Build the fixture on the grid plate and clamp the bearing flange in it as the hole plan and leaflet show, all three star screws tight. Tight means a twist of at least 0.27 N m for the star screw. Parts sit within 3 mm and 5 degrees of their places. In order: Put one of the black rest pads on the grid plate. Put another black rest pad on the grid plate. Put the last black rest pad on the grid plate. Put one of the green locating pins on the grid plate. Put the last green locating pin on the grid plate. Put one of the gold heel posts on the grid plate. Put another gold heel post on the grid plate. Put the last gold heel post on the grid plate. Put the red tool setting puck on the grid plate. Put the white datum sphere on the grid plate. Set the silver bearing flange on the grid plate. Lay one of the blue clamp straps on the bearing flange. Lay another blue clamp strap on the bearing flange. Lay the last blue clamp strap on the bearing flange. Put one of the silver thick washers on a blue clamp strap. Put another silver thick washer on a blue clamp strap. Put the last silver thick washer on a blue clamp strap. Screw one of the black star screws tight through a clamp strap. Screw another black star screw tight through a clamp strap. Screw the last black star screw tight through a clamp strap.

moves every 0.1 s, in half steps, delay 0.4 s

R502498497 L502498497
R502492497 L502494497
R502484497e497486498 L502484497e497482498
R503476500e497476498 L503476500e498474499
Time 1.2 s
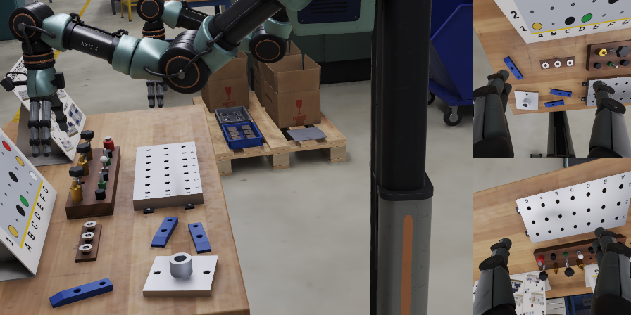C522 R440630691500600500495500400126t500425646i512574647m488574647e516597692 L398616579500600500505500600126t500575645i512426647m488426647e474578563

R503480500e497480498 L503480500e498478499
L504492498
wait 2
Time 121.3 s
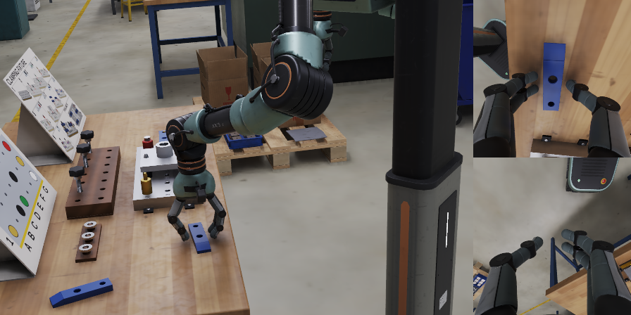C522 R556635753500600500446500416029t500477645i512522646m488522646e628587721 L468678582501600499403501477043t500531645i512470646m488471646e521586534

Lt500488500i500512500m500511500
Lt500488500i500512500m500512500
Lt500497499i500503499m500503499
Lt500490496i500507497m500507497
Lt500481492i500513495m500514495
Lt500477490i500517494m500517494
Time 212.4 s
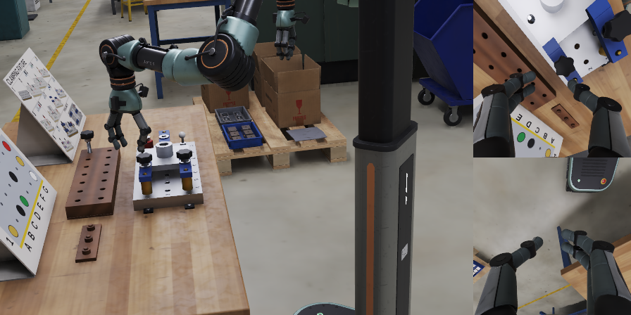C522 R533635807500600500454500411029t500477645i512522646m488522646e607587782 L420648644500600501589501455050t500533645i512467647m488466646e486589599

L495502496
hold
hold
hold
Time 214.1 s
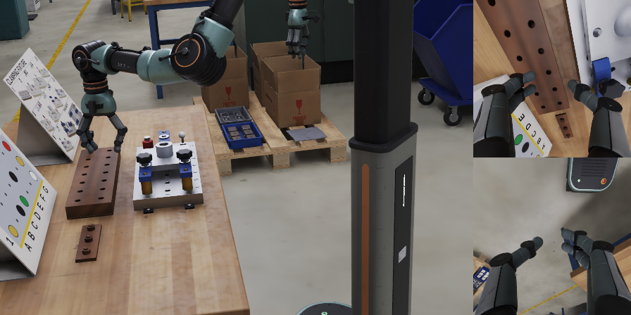C522 R550635809500600500442500418029t500477645i512522646m488522646e621587775 L405652664500600501596500471050t500534645i512467647m488466646e472590619

B500500458
B500500476
hold
hold
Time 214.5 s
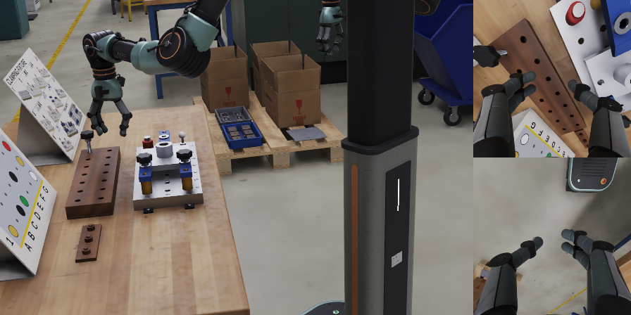C522 R577635809500600500427499431029t500477645i512522646m488522646e638587762 L406652696500600500588500452050t500534645i512467647m488466646e462590637

hold
hold
hold
hold
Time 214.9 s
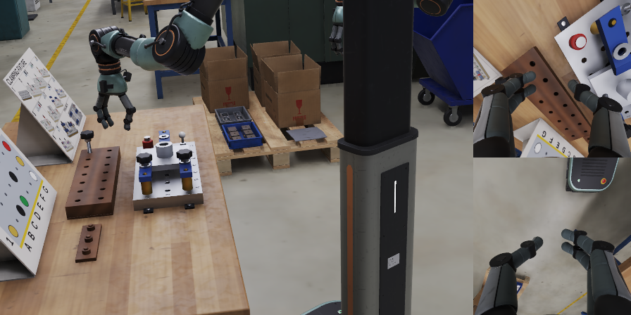C522 R580635809500600500425499433029t500477645i512522646m488522646e642587759 L407652700500600500586500450050t500534645i512467647m488466646e461590641

L485492503500486500500
L464486510500470500500
L441482517500452500500
L427486521500440500500
L421496522500438500500
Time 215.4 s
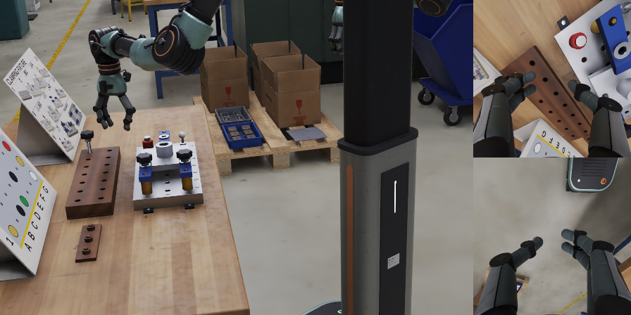C522 R580635809500600500425500433029t500477645i512522646m488522646e641587759 L406651700500600500588500453050t500534645i512467647m488466646e460590642

L427510521500440503500
L450528514500458503500
L475542506500478503500
L493542499499492502500
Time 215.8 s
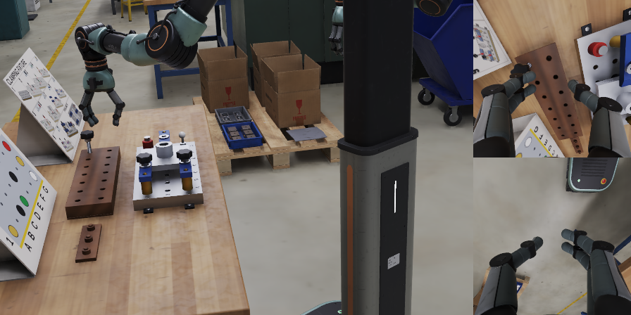C522 R580635809500600500425500433029t500477645i512522646m488522646e641587759 L391649704501600500600499490050t500534645i512467647m488466646e453586654

L501530498
L501514498
L501504498502500501500
hold
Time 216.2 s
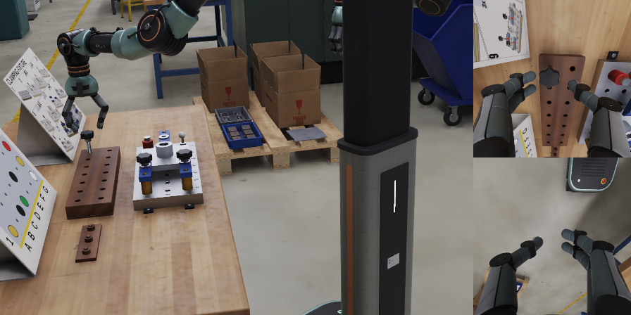C522 R580635809500600500425500433029t500477645i512522646m488522646e642587759 L384656706500600500599500511050t500534645i512467647m488466646e450583664

L501498498
hold
Lt500496500i500504500m500504500
L501496498t500488500i500512500m500512500
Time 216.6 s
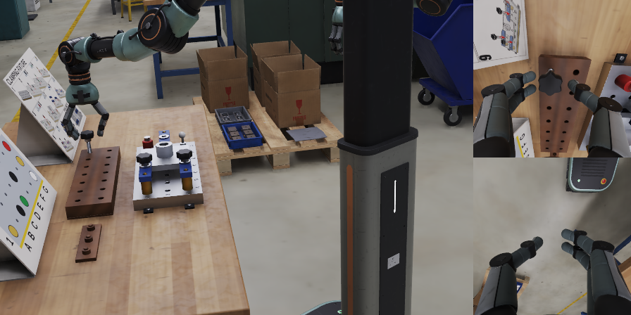C522 R580635809500600500425500433029t500477645i512522646m488522646e642587759 L384659707500600500599500511050t500534645i512467647m488466646e450583665

L500496500t500488500i500512500
Lt500489500i500511500m500511500
Lt500498499i500502499m500501500
Lt500494498i500504498m500502499
Lt500490496i500506497m500505498
